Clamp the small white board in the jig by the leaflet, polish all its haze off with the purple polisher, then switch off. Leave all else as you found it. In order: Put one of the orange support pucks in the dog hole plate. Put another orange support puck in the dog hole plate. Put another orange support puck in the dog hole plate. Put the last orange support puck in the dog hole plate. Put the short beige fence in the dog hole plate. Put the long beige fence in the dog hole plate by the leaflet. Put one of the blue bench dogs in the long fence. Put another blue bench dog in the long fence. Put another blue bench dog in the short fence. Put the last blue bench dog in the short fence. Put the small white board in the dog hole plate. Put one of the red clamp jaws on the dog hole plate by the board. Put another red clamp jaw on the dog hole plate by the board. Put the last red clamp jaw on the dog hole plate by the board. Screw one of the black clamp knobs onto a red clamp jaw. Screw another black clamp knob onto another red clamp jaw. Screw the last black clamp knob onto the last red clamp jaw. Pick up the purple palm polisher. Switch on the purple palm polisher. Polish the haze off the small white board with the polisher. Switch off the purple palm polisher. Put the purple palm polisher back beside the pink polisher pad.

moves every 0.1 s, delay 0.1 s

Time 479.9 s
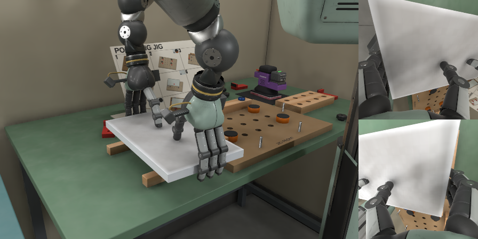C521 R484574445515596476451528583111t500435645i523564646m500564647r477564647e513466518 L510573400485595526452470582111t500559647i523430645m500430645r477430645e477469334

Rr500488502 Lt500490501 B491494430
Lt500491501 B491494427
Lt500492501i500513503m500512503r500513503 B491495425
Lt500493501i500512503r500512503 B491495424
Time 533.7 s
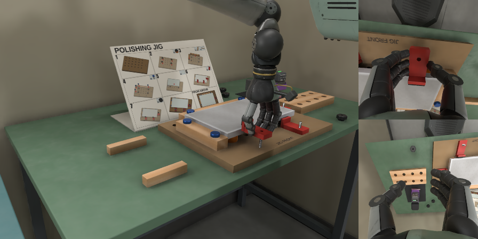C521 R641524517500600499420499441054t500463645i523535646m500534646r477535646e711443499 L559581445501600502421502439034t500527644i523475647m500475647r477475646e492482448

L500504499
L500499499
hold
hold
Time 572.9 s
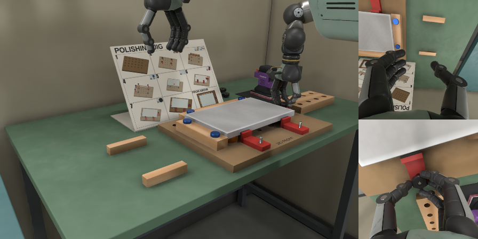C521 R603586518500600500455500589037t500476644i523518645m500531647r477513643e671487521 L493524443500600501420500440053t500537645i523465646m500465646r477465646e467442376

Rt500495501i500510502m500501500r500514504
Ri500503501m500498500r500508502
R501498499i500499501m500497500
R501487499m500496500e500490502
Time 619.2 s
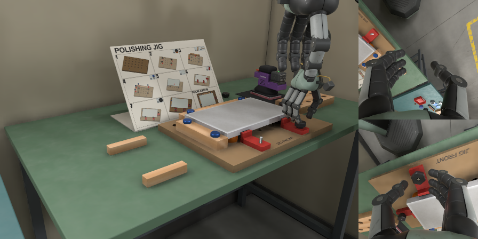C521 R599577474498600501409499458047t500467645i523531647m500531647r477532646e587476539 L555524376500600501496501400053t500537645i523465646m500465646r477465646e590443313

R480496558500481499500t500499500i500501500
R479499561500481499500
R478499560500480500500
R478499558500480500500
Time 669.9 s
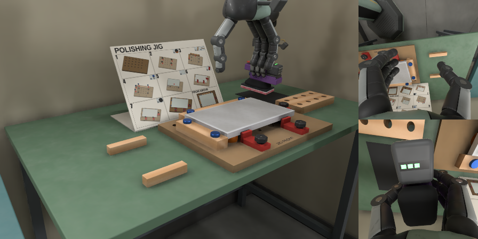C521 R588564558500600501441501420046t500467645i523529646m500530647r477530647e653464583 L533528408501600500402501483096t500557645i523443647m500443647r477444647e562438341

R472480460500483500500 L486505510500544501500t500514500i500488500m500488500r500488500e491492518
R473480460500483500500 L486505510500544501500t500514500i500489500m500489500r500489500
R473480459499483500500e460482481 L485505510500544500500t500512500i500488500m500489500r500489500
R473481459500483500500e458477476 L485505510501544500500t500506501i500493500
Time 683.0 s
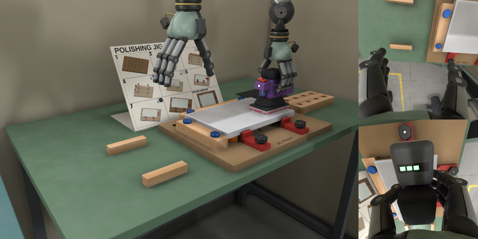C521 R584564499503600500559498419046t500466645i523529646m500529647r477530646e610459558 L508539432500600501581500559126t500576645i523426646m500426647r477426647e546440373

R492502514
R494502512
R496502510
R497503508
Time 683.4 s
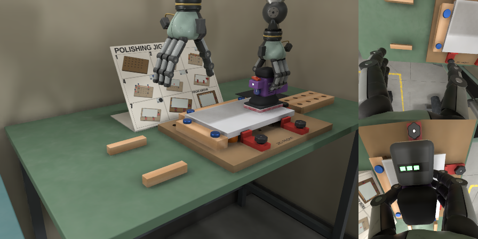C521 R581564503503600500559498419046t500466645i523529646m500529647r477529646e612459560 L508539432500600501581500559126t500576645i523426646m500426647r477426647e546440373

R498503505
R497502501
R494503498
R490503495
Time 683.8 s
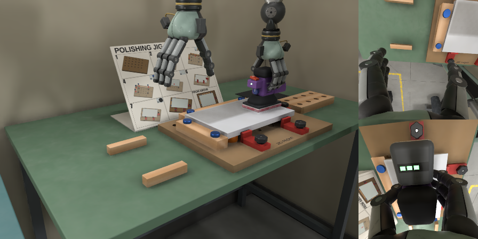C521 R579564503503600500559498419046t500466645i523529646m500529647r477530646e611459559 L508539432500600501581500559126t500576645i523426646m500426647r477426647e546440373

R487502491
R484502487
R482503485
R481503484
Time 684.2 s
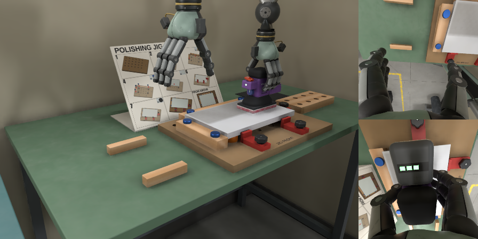C521 R573564499503600500559499419046t500466645i523529646m500529647r477530646e606459554 L508539432500600500581500559126t500576645i523426646m500426647r477426647e546440373

R481502484
R481502484
R480502484
R481502484
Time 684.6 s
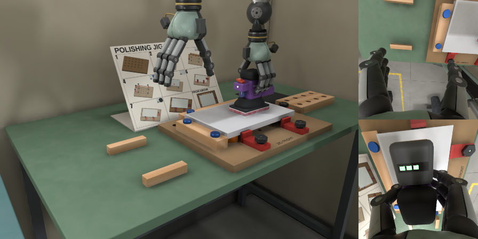C521 R564564492503600501559499420046t500466645i523529646m500529647r477529646e601460547 L508539432500600501581500559126t500576645i523426646m500426647r477426647e546440373

R481503484
R481503485
R481503485
R481502484
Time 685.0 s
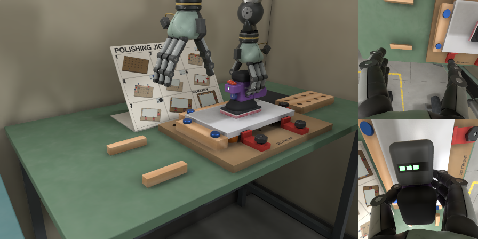C521 R556564487503600501559499420046t500466645i523529646m500529647r477529646e596461539 L508539432500600501581500559126t500576645i523426646m500426647r477426647e546440373

R481503484
R481503484
R481503484
R480503484
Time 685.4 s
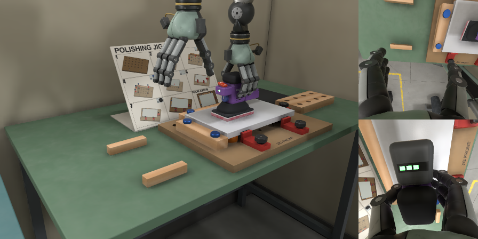C521 R548565481503600501559499420046t500466645i523529646m500529647r477530646e592462530 L508539432500600501581500559126t500576645i523426646m500426647r477426647e546440373

R481503485
R482503485
R484503486
R487503489m500478493r500481494
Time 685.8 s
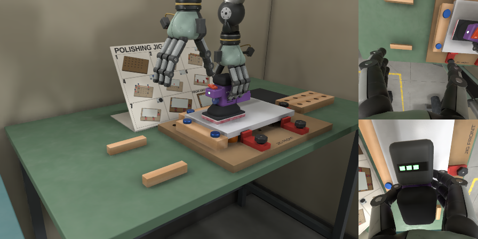C521 R540565475503600501559499420046t500466645i523529646m500529647r477529646e589463521 L508539432500600501581500559126t500576645i523426646m500426647r477426647e546440373

R490503492
R493503494
R496503497
R498503500
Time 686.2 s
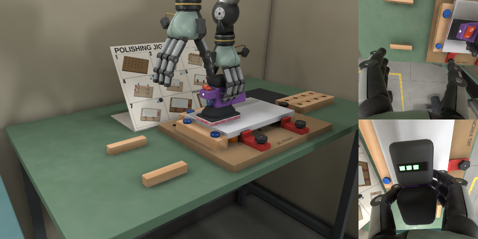C521 R537565473503600501559499420046t500466645i523529646m500529647r477529646e587464516 L508539432500600501581500559126t500576645i523426646m500426647r477426647e546440373

R497503503
R495502506
R493503509
R492503513
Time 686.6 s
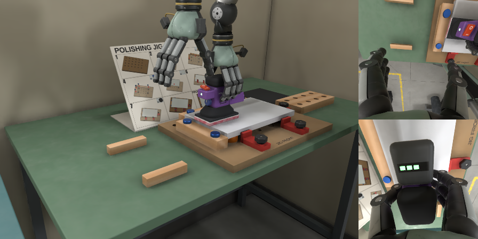C521 R535565474503600500559499420046t500466645i523529646m500529647r477529646e587464516 L508539431500600501581500559126t500576645i523426646m500426647r477426647e546440373

R491503516
R490503518
R490503519
R491503518
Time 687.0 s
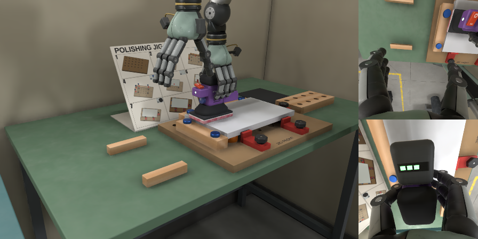C521 R530565480503600500559499419046t500466645i523529646m500529647r477529646e587464516 L508539432500600501581500559126t500576645i523426646m500426647r477426647e546440373

R493503515501500501500
R494502512
R496503510
R497503508
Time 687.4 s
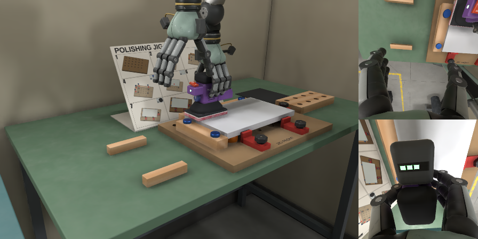C521 R528565483503600500559499419046t500466645i523529646m500529647r477529646e587465516 L508539432500600501581500559126t500576645i523426646m500426647r477426647e546440373

hold
hold
hold
R500503504
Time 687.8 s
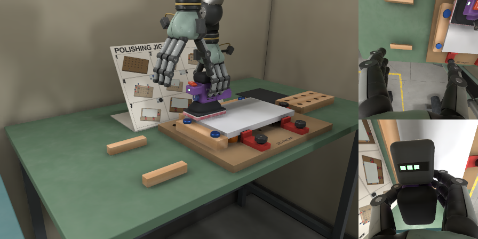C521 R527565484503600500559499419046t500466645i523529646m500529647r477529646e587465516 L508539432500600501581500559126t500576645i523426646m500426647r477426647e546440373

R498503505
R499502505500500502500
R501502506
R505503508
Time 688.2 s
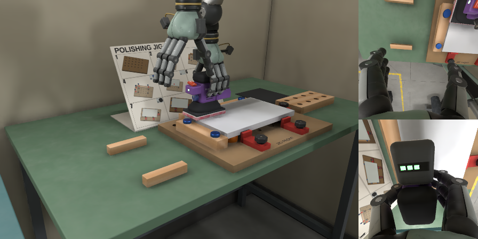C521 R527565485502600500559498419046t500466645i523529646m500529647r477529646e588465517 L508539432500600501581500559126t500576645i523426646m500426647r477426647e546440373

R510503511
R515502513501500501500
R519502515
R522503516
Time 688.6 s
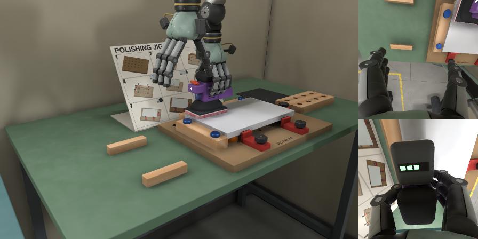C521 R531564489502600500559499419046t500466645i523529646m500529647r477529646e590463524 L508539432500600501581500559126t500576645i523426646m500426647r477426647e546440373

R523503517
R523503517
R523503517
R523503517
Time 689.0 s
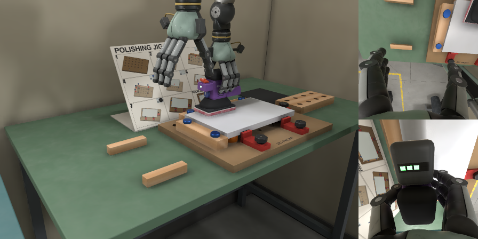C521 R540564496501600500559499419046t500466645i523529646m500529647r477529646e594462535 L508539432500600501581500559126t500576645i523426646m500426647r477426647e546440373

R523503517
R523503517
R523503517
R523503517
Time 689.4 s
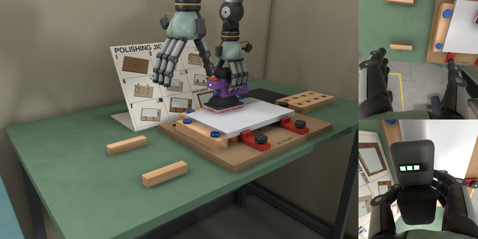C521 R548564502501600500559499419046t500466645i523529646m500529647r477529646e599462544 L508539432500600501581500559126t500576645i523426646m500426647r477426647e546440373

R523503517
R523503517
R524503517
R524503517
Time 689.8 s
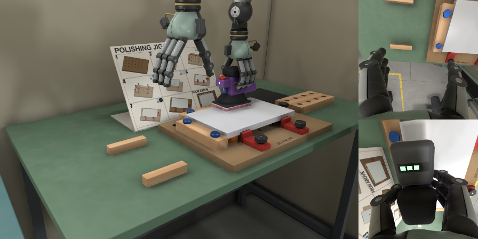C521 R557564508502600500559499419046t500466645i523529646m500529647r477529646e605461552 L508539432500600501581500559126t500576645i523426646m500426647r477426647e546440373

R524503517
R523503517
R522503516
R521503515
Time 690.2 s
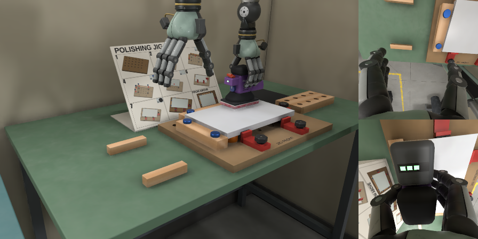C521 R564564513502600500559499419046t500466645i523529646m500529647r477529646e611461560 L508539432500600501581500559126t500576645i523426646m500426647r477426647e546440373

R518503512
R515503510
R511503508
R508503505
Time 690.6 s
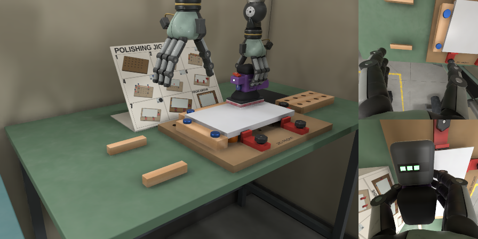C521 R569564517502600500559499419046t500466645i523529646m500529647r477529646e615461563 L508539432500600501581500559126t500576645i523426646m500426647r477426647e546440373

R506503503
hold
hold
R505503502501500501500 L508501515
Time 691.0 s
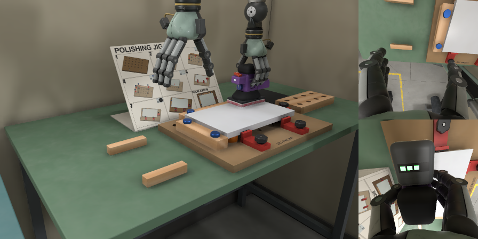C521 R569564517502600500559499419046t500466645i523529646m500529647r477529646e616461564 L508539432500600501581500559126t500576645i523426646m500426647r477426647e546440373

L516502531
R504503503 L522504545
L524505552
L525506555499500500500
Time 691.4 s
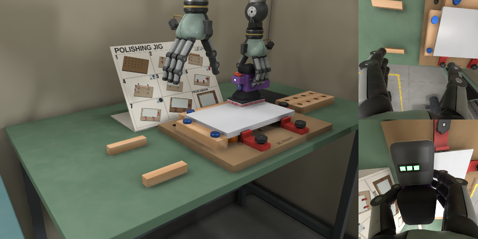C521 R569564517501600500558499419046t500466645i523529646m500529646r477529646e616461564 L516541449500600500581500559126t500576645i523426646m500426647r477426647e544441385

L525505554e500503550
L526505556
L525505554
L525506553
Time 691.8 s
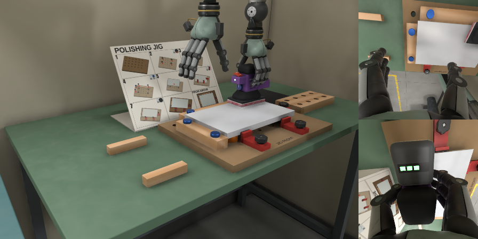C521 R569564517501600500558499419046t500466645i523529646m500529646r477529646e616461564 L527544473500600499581500559126t500576645i523426646m500426647r477426647e545443407

L523505548
L521504542
L516503533
L512503525
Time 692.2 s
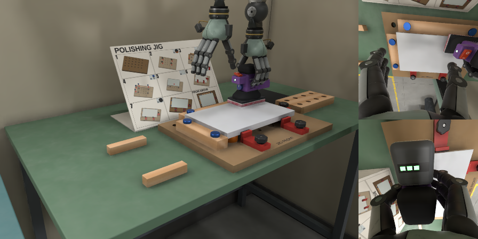C521 R569564517501600500558499419046t500466645i523529646m500529646r477529646e616461564 L536546492500600499581500559126t500576645i523426646m500426647r477426647e549446423

L510502518
L506500510
L503499504
hold
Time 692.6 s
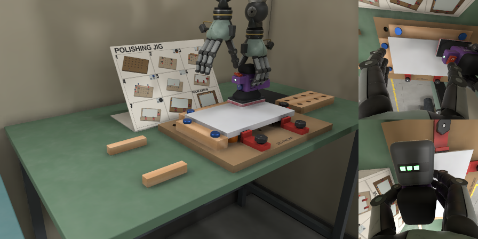C521 R569564517502600500558499419046t500466645i523529646m500529646r477529646e616461564 L538547497500600499581500559126t500576645i523426646m500426647r477426647e551447428

L501500499
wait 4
L500499498
hold
hold
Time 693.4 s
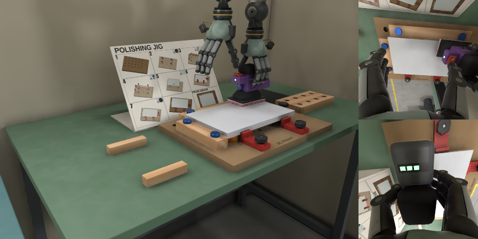C521 R569564517502600500558499419046t500466645i523529646m500529646r477529646e616461564 L537547496500600500581500559126t500576645i523426646m500426647r477426647e551447428

hold
L501500500
L502501502
L502502503
L503502503
L503502503
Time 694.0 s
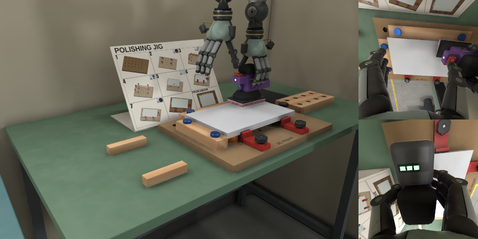C521 R570564518502600500559499419046t500466645i523529646m500529646r477529646e616461564 L538548498500600499581500559126t500576645i523426646m500426647r477426647e552448429

L503502503
L502502502
L502502502501500501500
L502503502
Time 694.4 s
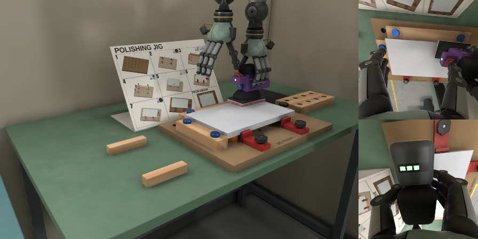C521 R570564518502600500559499419046t500466645i523529646m500529646r477529646e616461564 L539549499500600500581500559126t500576645i523426646m500426647r477426647e552449431

L502504502
L502504501
L502504500
L501505499
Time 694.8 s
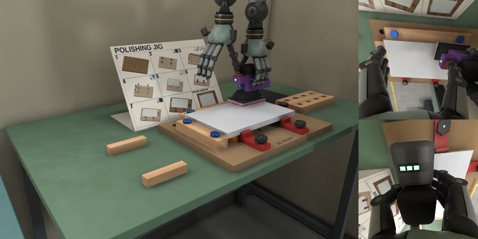C521 R570564518502600500559499419046t500466645i523529646m500529646r477529646e616461564 L539551500500600500581500559126t500576645i523426646m500426647r477426647e552450431

L501505499
L501505499
L501505499
L501499499500500500500
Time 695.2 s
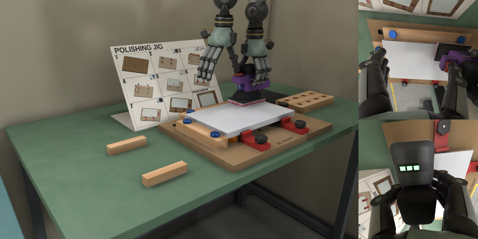C521 R570564518502600500559499419046t500466645i523529646m500529646r477529646e616461564 L539553500500600501581500559126t500577645i523426646m500426647r477426647e552452431

Lt500499501
Lt500498501
hold
hold
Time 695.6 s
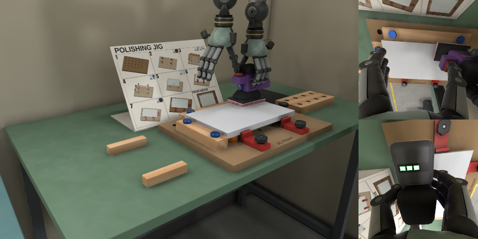C521 R570564518502600500559499419046t500466645i523529646m500529646r477529646e616461564 L539552500500600501581499559126t500576645i523426646m500426647r477426647e552451431

hold
L500499498
L500493498499500501500
L499486498
L495480495
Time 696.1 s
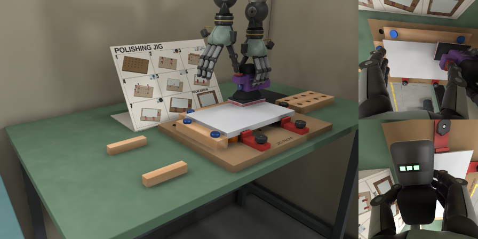C521 R570564518502600500559499419046t500466645i523529646m500529646r477529646e616461564 L539550500499600500581500559126t500575645i523426646m500426647r477426647e552449431

L489477490t500500499
L481478484
L478482481t500501500
L481488484t500501500
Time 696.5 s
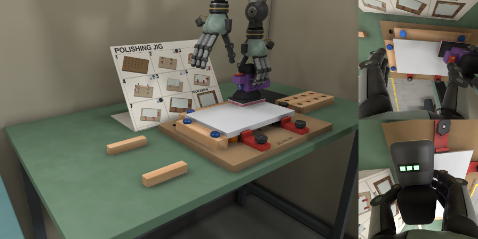C521 R570564518502600500559499419046t500466645i523529646m500529646r477529646e616461564 L531541494499600500581501559126t500575645i523426646m500426647r477426647e551444426

L488493490
L494497495
hold
hold
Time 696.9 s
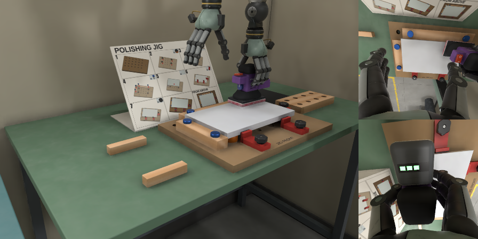C521 R570564518502600500559499419046t500466645i523529646m500529646r477529646e616461564 L528539492499600500581501559126t500576645i523426646m500426647r477426647e550443424

hold
R502489500501503501500 L505496481500497500500
R503477502501507501500e505483502 L509493461500494500500
R507477509500512501500e511478505 L511490445501492500500
R514486518500516500500e518489512 L514488436501490500500
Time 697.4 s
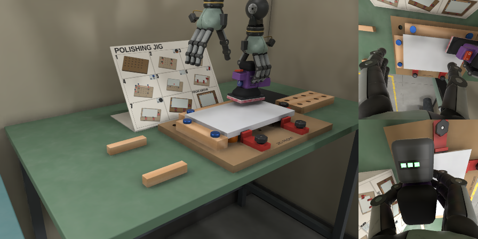C521 R570559519501600500553500415046t500466645i523529647m500529647r477529646e619455565 L530538482499600500577501563126t500576645i523426646m500426647r477426647e546440409

R518494525501518500500e522499516 L515488433500489499500
R518497528501518501500e523501515 L515489436499490499500
R517498531500519500500e525502516 L514489435499490499500e508488440
R517498530500518500500e525503515 L513488436500490499500e514486441
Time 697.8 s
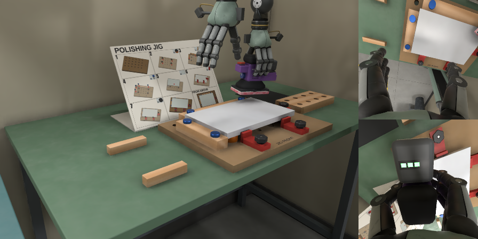C521 R578558532501600500525500403046t500466645i523529647m500529647r477529646e630455573 L536532450499600500565500576126t500576645i523426646m500426647r477426647e546436380

R518498529500518500500e526503514 L514488434500489499500e517493439
R518497528501518500500e525503512 L515489434499489499500
R517497528501518500500e525503511 L514489436499490499500
R517498528500518500500e526502510 L513490437499491499500
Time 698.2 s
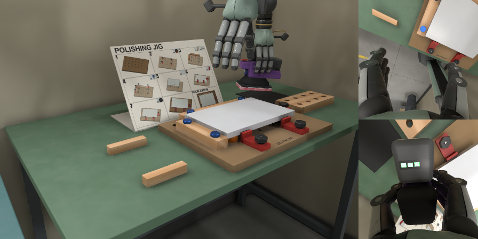C521 R585558545501600501497501400046t500466645i523529647m500529647r477529646e643457579 L542527422500600501552499585126t500576645i523426646m500426647r477426647e556435351

R517498528500518500500 L511491446499492500500e528506453
R517498529501518500500 L509492456499493500500e525506463
R516498529501518500500 L507494467499494499500e518508474
R516500528500518500500i500489498r500482495 L506496477499496499500
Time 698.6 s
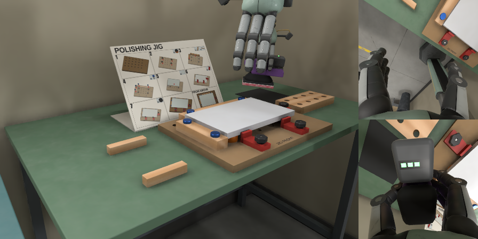C521 R591558556501600501474501404046t500466645i523529647m500529647r477529646e655458583 L545524404500600501543499590126t500576645i523426646m500426647r477426647e567440333

R516503527500518500500 L503497486
R516506526500517500500 L502498493499499500500
R516508526500518500500
R514510523500518500500
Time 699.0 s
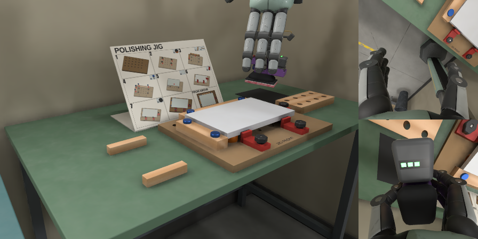C521 R598561568501600500449501414046t500466645i523529647m500529647r477529646e664462585 L546523399500600500540500591126t500576645i523426646m500426647r477426647e569442330

R514513522501518500500
R514515521501518500500
R513517521500518500500
R512519519500517500500
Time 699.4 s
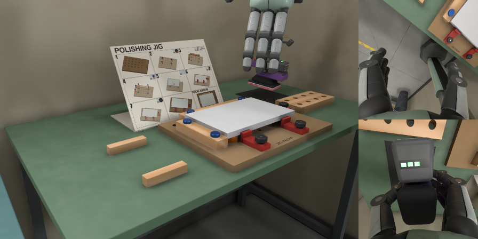C521 R604569579501600500425501434046t500466645i523529647m500529647r477529646e670466585 L546523399500600500540500591126t500576645i523426646m500426647r477426647e569441330

R511518517500516500500
R508515513500513500500
R505512507501508500500
R502509501
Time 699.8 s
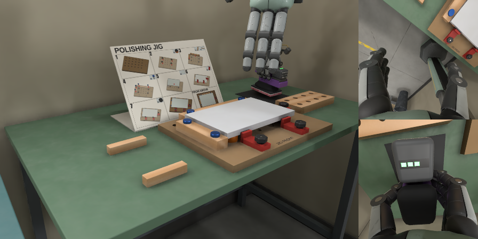C521 R608576585501600500414501449046t500466645i523529647m500529647r477529646e671469585 L546523399500600500540500591126t500576645i523426646m500426647r477426647e569441330

R500506498500500501500
R501505498
R501506497
R501506497
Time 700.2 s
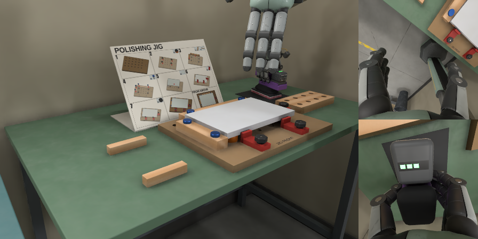C521 R608579586500600501414500450046t500465645i523528646m500529646r477529646e671469585 L546523399500600500540500591126t500576645i523426646m500426647r477426647e569441330

R502506496i500491499r500484496
R502507496t500524494i500493500m500484496r500488498
Rt500508499i500498500m500495499r500496499 L500500499
Rt500499500i500500501m500501500r500501500
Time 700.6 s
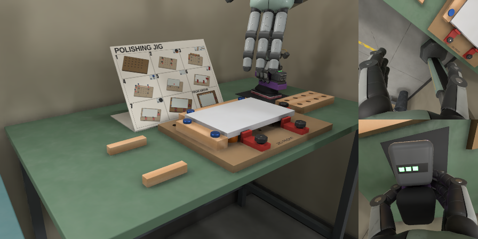C521 R607579586500600500414500450046t500464645i523528646m500528646r477528646e671470585 L546523399500600500540500591126t500576645i523426646m500426647r477426647e569441330

Ri500501500
Ri500502501m500502500r500502500
Rt500501500
Rt500499500i500502500m500503500r500503500
